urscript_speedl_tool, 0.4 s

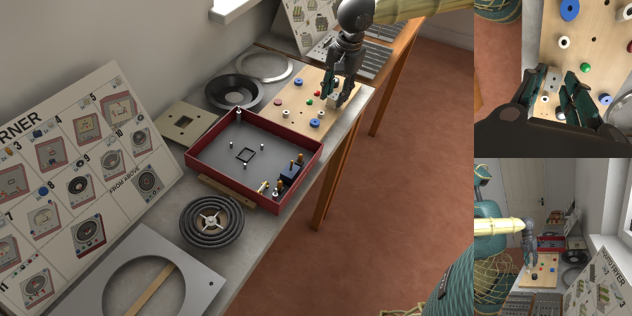R 279 607 798, 0 100 0, -75 0 66, 37. Camera 664, 1 74 67, 100 -1 0

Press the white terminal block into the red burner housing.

speedl(in_tool([0.001, 0.000, 0.002, 0.00, 0.00, -0.02]), a=5)
rq_move(216)
